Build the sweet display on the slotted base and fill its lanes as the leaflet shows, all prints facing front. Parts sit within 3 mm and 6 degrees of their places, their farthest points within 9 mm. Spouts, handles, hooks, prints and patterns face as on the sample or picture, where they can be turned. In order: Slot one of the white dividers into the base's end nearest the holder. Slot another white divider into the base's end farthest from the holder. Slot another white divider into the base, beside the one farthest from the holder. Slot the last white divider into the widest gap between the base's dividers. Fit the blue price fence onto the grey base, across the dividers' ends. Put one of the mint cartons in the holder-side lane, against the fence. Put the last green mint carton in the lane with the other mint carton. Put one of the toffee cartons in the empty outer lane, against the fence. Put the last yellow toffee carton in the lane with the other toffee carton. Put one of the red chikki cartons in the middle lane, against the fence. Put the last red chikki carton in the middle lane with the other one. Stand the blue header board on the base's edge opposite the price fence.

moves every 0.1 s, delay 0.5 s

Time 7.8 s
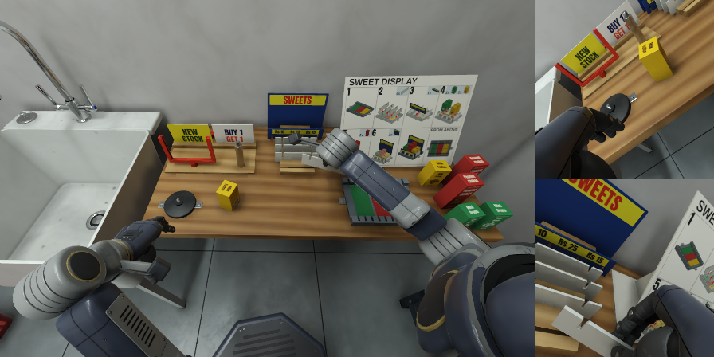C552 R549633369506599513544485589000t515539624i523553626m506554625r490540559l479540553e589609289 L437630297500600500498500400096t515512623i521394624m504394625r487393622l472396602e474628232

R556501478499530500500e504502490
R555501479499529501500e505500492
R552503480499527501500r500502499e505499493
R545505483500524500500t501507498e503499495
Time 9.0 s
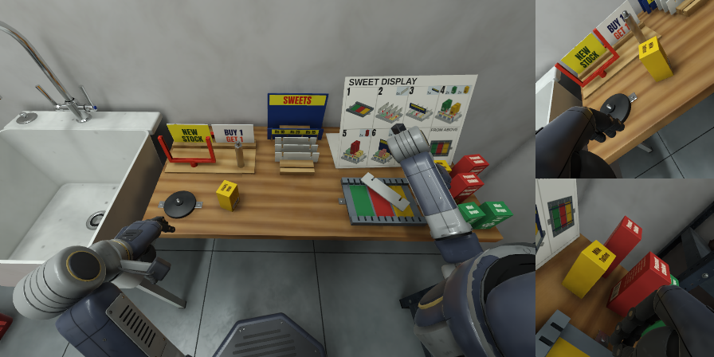C552 R611638345510600500599490498000t515543623i523551625m506551624r490543555l478542551e595613272 L437630297500600500498500400096t515512623i521394624m504394625r487393622l472396602e474628232

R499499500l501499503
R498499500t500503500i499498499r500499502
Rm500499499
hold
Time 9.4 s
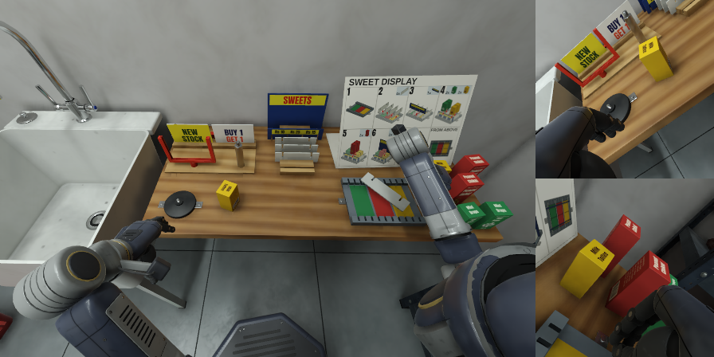C552 R611638344511599500599489498000t515542623i524551626m506551625r490543556l478542551e595614272 L437630297500600500498500400096t515512623i521394624m504394625r487393622l472396602e474628232

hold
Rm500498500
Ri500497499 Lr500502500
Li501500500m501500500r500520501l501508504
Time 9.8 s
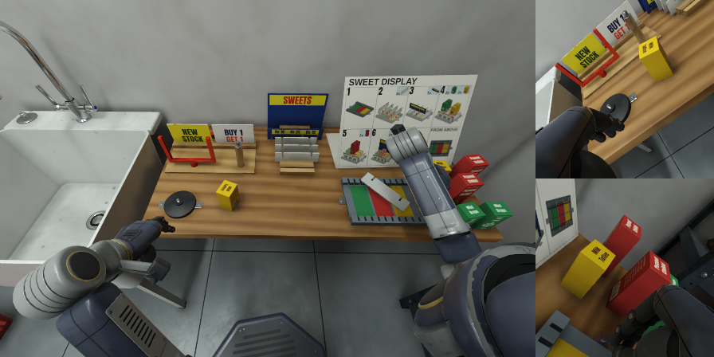C552 R611638345511599500599489498000t515541624i523550626m506551625r490541560l479541554e595614272 L437630297500600500498500400096t515512623i521394624m504394625r487393622l472396602e474628232

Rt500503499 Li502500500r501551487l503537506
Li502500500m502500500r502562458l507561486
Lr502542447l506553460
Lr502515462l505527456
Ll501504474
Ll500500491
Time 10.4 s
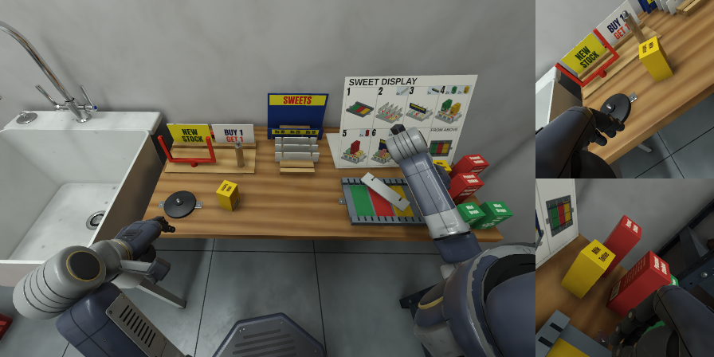C552 R611638345511599500599489498000t515542624i524550625m506551625r490541560l479541554e595614272 L437630297500600500498500400096t515512623i522394624m504394625r488406623l472401605e474628232

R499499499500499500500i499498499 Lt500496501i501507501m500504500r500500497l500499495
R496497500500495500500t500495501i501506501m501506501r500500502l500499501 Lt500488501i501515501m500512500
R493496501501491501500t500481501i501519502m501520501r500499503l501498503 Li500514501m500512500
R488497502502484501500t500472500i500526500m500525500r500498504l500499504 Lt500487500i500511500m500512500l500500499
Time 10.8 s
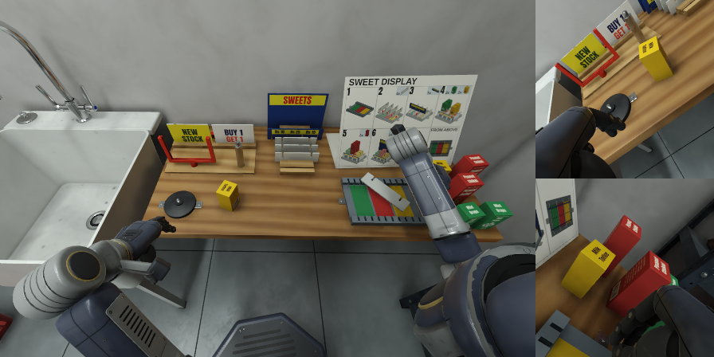C552 R611638345511599500599489498000t515542624i524550625m506551625r490541560l479541554e595614272 L437630297500600500498500400096t515512623i523394624m506394625r490460570l479462567e474628232

R484497503503477501500t500476499i500519499m500523499l500499504e503504481 Lt500488500i500511500m500512500
R481497503503474502500t500486499i499515498m500514499r500500502l500500502e504504478 Lt500487500i500511500m500512500
R481497503502473502500e502504478 Lt500487500i500511500m500512500
R481497504502473502500i499505500r500501501e501503479 Lt500488500i500512500m500512500
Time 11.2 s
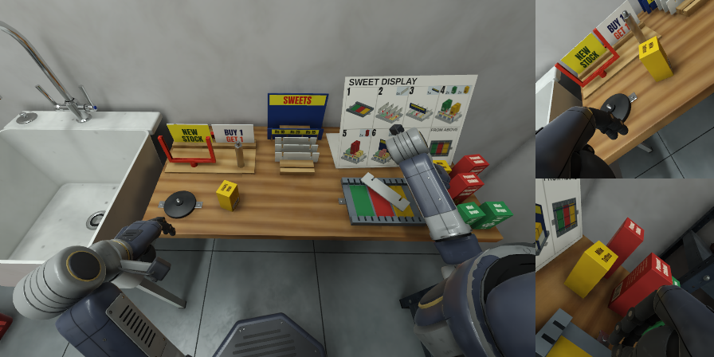C552 R610637345511599501599489503000t515540625i524553626m506554626r490541561l479540555e595614272 L437630297500600500498500400085t515504624i524406626m506402625r490460567l479461560e474628232

R483497504502476502500r500500501e502502482 Lt500490500i500512500m500512500
R488498503502482502500r500500501e501501487 Lt500491500i500513500m500512500
R492500501501489501500e501501491 Lt500491500i500506500m500512500
R496500500501495501500 Lt500490500i500507500m500505500
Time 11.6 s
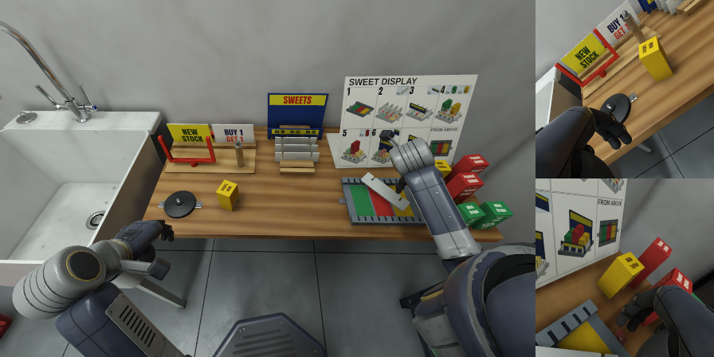C552 R603636347507599508593491537051t515513624i524578625m507580625r490540565l479539559e596615264 L437629297500600500498500400056t515489624i524420626m506417625r490460567l479461560e474628232

Lt500494500m500505500
R499499499500500500500 Lt500496500m500503500
R499499499 Lt500499499i500502499m500502499
Lt500498500i500500499m500501500
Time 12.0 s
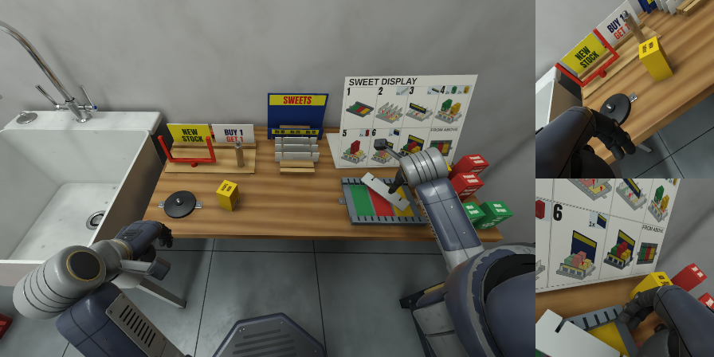C552 R597636349501599511576492564055t515512624i524582625m507582625r490540566l479539559e596616256 L437630297500600500498500400029t515477624i524435626m506432625r490460567l479461560e474628232

R498499499 Li500499500
R496499500 B500498499
R494499500500499500500 B501497497
R493500500 B501496495
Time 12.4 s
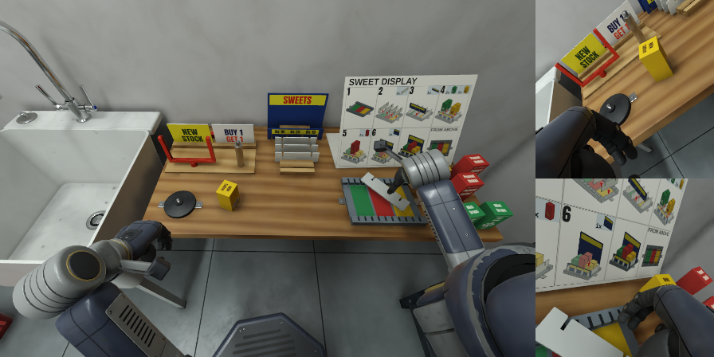C552 R596636350500599511574492566055t515512624i524582625m507582625r490540566l479539559e596616255 L437630297500600500498500400015t515469624i524439626m506438626r490460567l479461560e474628232

R490500501500499500500 B501495494
R487499501 B501493494
R485499501500498500500 B501492493
R484499501 B502491492
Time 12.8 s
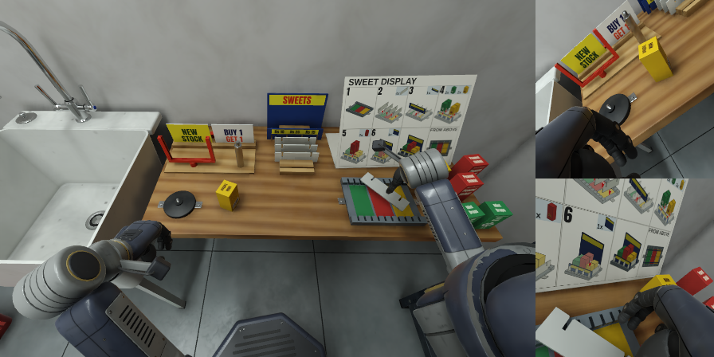C552 R595636350500599511574492566055t515512624i524582625m507582625r490540566l479539559e597616256 L437630297500600500498500400014t515468624i524439625m506439626r490460567l479461560e474628232

R482499501500498500500 B502491490
R480500502500498500500e499499508 B502490489
R478499502500497500500 B502489489
R477498501 B502488488
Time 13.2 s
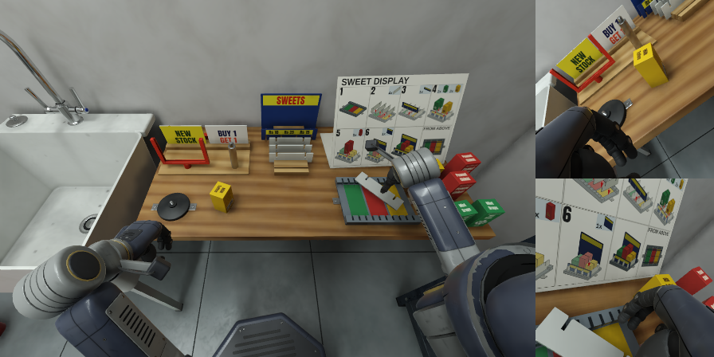C552 R590636351500599511573492568055t515512624i524582625m507582625r490540566l479539559e595617258 L437630297500600500498500400014t515468624i524439626m506439626r490460567l479461560e474628232

R476500501500498500500 B502487487
R474499502501497500500 B503486486
R473499501500497500500 B503486486
R472500501500497500500e496499514 B503485486
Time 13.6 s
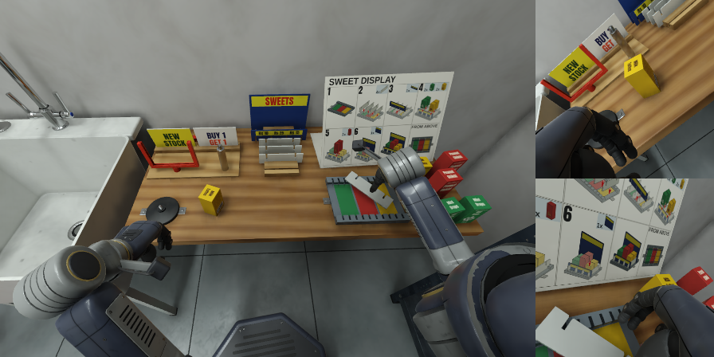C552 R582636352500599511571492570055t515512624i524582625m507582625r490540566l479539559e594617261 L437630297500600500498500400014t515468624i524439626m506439626r490460567l479461560e474628232

R471500501500497500500e496498514 B503485485
R471499500500497500500e494499515 B503485484
R470499500500497500500e492500516 B502484484
R469499500500496500500e491500516 B503483484
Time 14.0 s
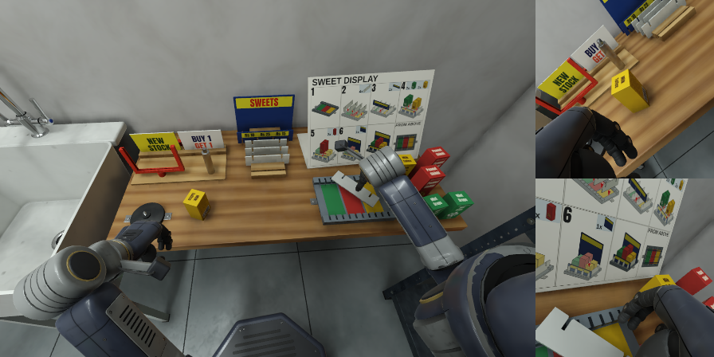C552 R571636353499599512568492573055t515512624i524582625m507582625r490540566l479539559e591618266 L437630297500600500498500400014t515468624i524439626m506439626r490460567l479461560e474628232

R470499499500496500500e491500516 B503484484
R470500499500497500500e490499516 B503484483
R469499499500497501500e489499516 B503484484
R470498498500497501500e488499516 B503484484
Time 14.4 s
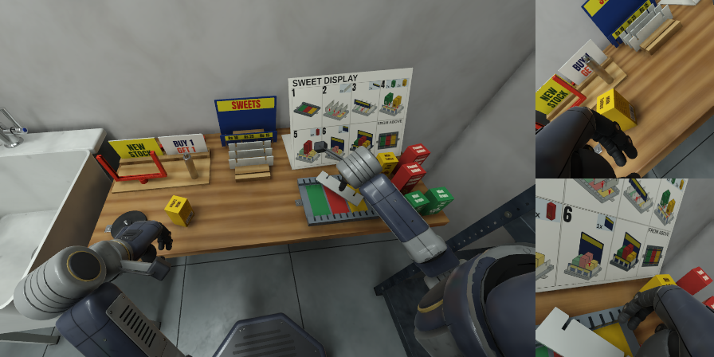C552 R560636354499599511565492576055t515512624i524582625m507582625r490540566l479539559e590618272 L437630297500600500498500400014t515468624i524439626m506439626r490460567l479461560e475628232

R470499498500497500500e487499516 B503484484
R471499497500497500500e487498515 B503484484
R472500497500497500500e487498514 B503485485
R472500497500497500500e487498514 B502485485
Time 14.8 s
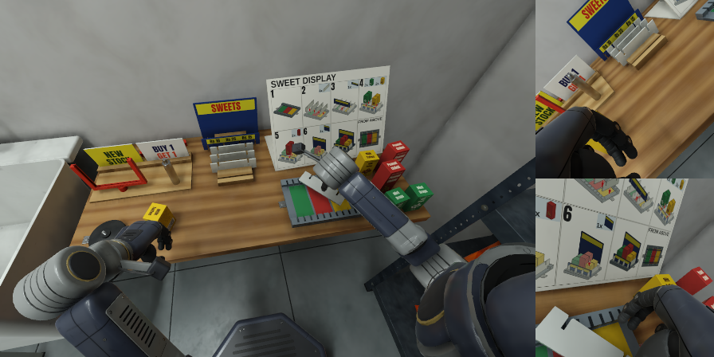C552 R546636354499599511561492579055t515512624i524582625m507582625r490540566l479539559e585618279 L437630297500600500498500400014t515468624i524439626m506439626r490460567l479461560e474628232

R473499497501497500500 B502486486
R475499496501497500500 B503487487
R476499496500497500500 B503487487
R477499497500497500500 B502488488
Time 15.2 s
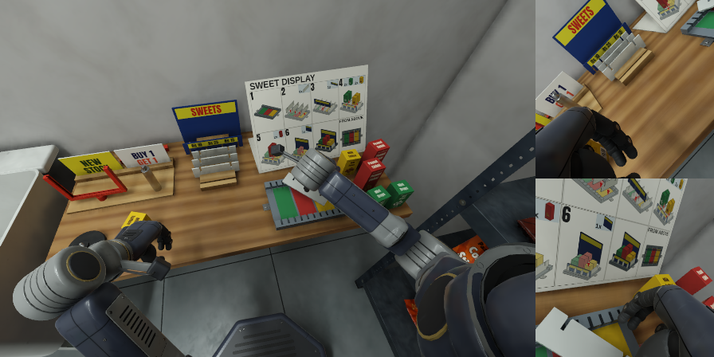C552 R531636353498599511557492582055t515512624i524582625m507582625r490540566l479539559e579617286 L437630297500600500498500400014t515468624i524439626m506439626r490460567l479461560e474628231

R479499497500498500500 B502489489
R481499496500498500500 B502490490
R482500496500498500500e491496509 B502490490
R485500497 B501491491
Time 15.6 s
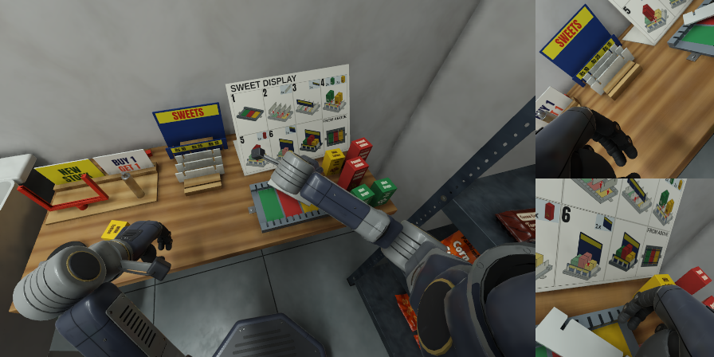C552 R520636352497599512553492585055t515512624i524582625m507582625r490540566l479539559e573616292 L437630297500600500498500400014t515468624i524439626m506439626r490460567l479461560e474628232

R487499497500499500500 B501493493
R489499497500498500500 B501494494
R490499497 B501495495
R492499498 B501496496
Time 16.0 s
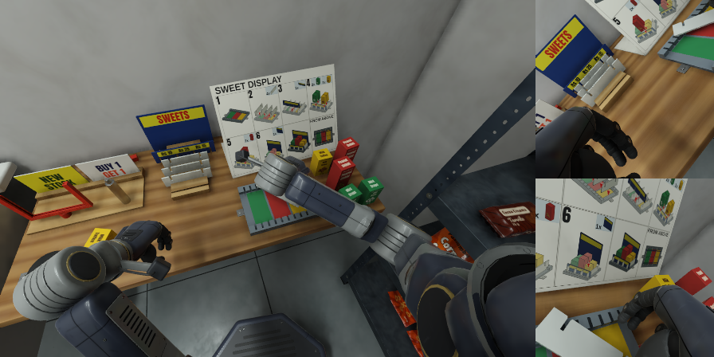C552 R512636351497599511550492586055t515512624i524582625m507582625r490540566l479539559e568616296 L437630297500600500498500400014t515468624i524439626m506439626r490460567l479461560e475628232

R495499498 B501497497
R497500499
R499500499500499500500
hold
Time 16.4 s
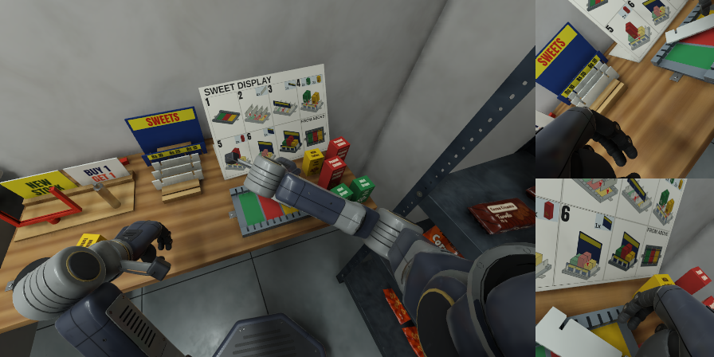C552 R505636350497599511548492587055t515512624i524582625m507582625r490540566l479539559e564614299 L437630297500600500498500400014t515468624i524439626m506439626r490460567l479461560e474628232

hold
hold
hold
R500506499 L492494505501501500500
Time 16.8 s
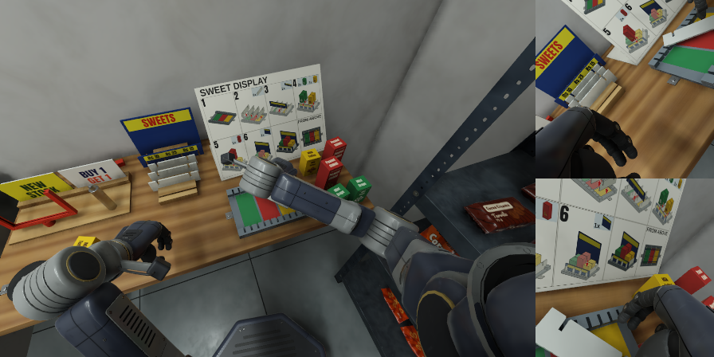C552 R503636350497599511548492587055t515512624i524582625m507582625r490540566l479539559e562614299 L437630297500600500498500400014t515468624i524439626m506439626r490460567l479461560e474628232

R500513499 L484490508
R499512500 L483494505499501500500e466510518
R499507499 L486496504e495499528
R501505499 L488493506e502496531
R502505499 L489493506501501500500e500496529
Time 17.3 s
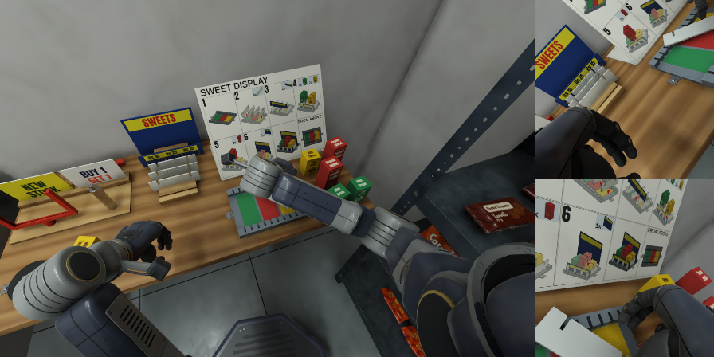C552 R503636350497599511547492588055t515512624i524582625m507582625r490540566l479539559e563614299 L437630297500600500498500400014t515468624i524439626m506439626r490460567l479461560e475628232

R500505499 L488494505e501494528
R499505499 L487494506500501500500e495495525
R500505499 L487493506e482500515
R500504499 L487493506501501501500e471505504
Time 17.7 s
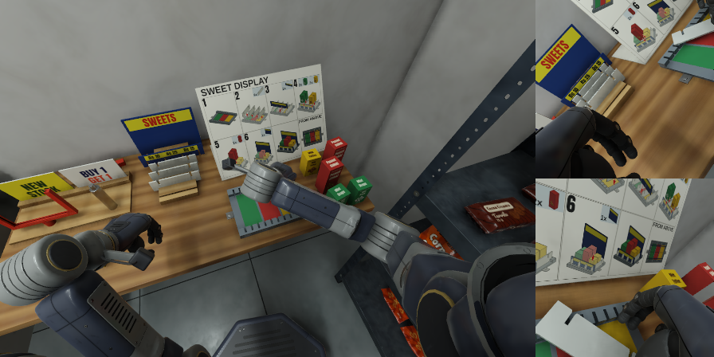C552 R503641350497599511547492588055t515512624i524582625m507582625r490540566l479539559e564616297 L431627300500600499496499400014t515468624i524439626m506439626r490460567l479461560e462633241

R500503499 L489494505e465507495
R500503499 L492496504e466506492
R500503499 L494496504500501499500e471503494
R500503499 L493496504e475500497
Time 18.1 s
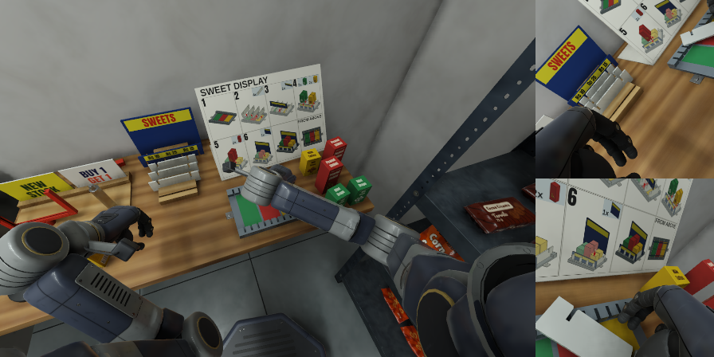C552 R503643350497599511547492588055t515512624i524582625m507582625r490540566l479539559e563617296 L425624303500600500494500400014t515468624i524439626m506439626r490460567l479461560e461631253

R501503499 L492495504e478499498
R501502499 L493495504e480499500
R500502500 L493495505500501500500e481498502
R500503500 L492495505e483498502
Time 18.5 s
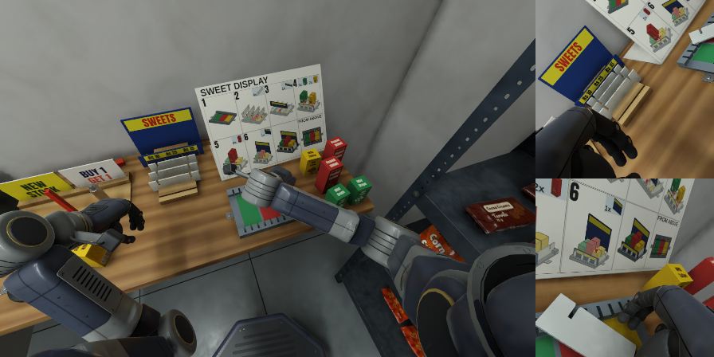C552 R503645350497599511547492588055t515512624i524582625m507582625r490540566l479539559e564617295 L420621306500600500493500400014t515468624i524439626m506439626r490460567l479461560e447633252

R500503499 L492495504e485497503
R501503499 L493494506501501500500e484497505
R501504499 L493485520501503500500e473489516
R501505499 L494475536500504501500e464480530
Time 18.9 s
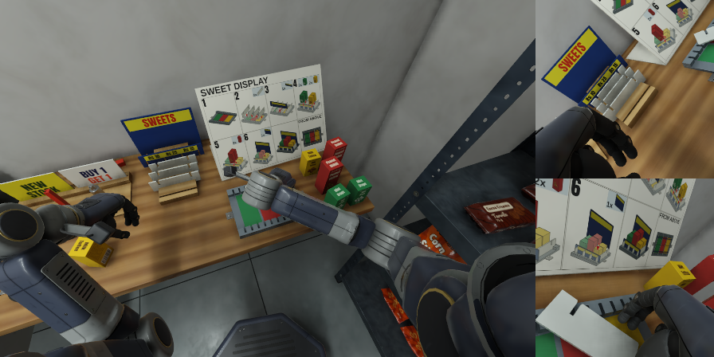C552 R503647350497599511547492588055t515512624i524582625m507582625r490540566l479539559e564618295 L417620308500600500492500400014t515468624i524439626m506439626r490460567l479461560e437633252

R500504500 L507473543500504501500e470476535
L524475542500504500500
L533477539501504500500
L534480536501503500500
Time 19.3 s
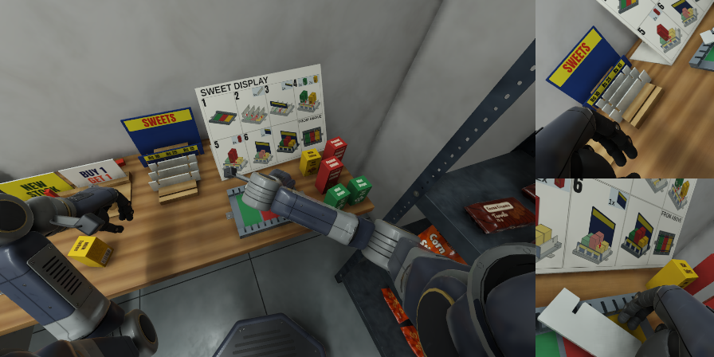C552 R503648350497599511547492588055t515512624i524582625m507582625r490540566l479539559e564618294 L414618311501600500491500400014t515468624i524439626m506439626r490460567l479461560e430631254

L527485527501503500500
Rt501501501 L518491518
L509496509
Rt502502501 L503498502
